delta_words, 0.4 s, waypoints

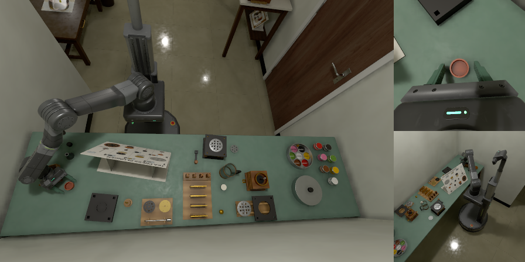R -574 1180 99, 43 84 -34, -61 0 -79, 70. Base. Camera 2003, 13 92 37, 99 -14 0

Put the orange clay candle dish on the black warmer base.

R right 1 up 1 tipaway 0 close 28 B500500500
